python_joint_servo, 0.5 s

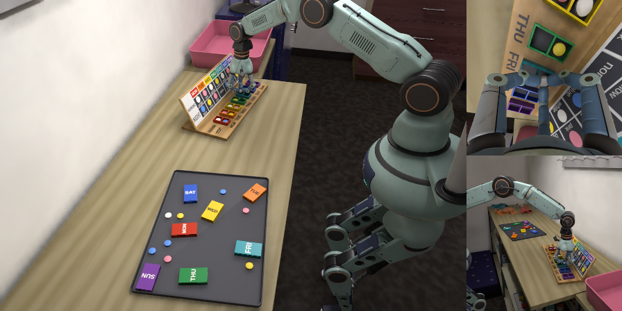R joints 30 55 59 5 58 -16, 552 -326 36, 1 1 -100, 96 -28 1, 12, tips 0 -14 132, 12 6 133, -12 6 132. Torso joints 272. Base. Camera 305 907 741, 17 -75 -64, -98 -22 0
arm.servo_j([0.519, 0.965, 1.036, 0.091, 1.016, -0.275])
arm.gripper.move(0.012)
arm.move_thumb(0.000, -0.014, 0.132)
arm.move_index(0.012, 0.006, 0.133)
arm.move_middle(-0.012, 0.006, 0.132)
torso.move(0.272)
base.move(0.000, 0.000, 0.000)

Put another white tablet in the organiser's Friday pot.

arm.servo_j([0.518, 0.948, 1.091, 0.101, 0.946, -0.283])
arm.gripper.move(0.000)
arm.move_thumb(0.000, -0.013, 0.131)
arm.move_index(0.011, 0.005, 0.132)
arm.move_middle(-0.010, 0.004, 0.131)
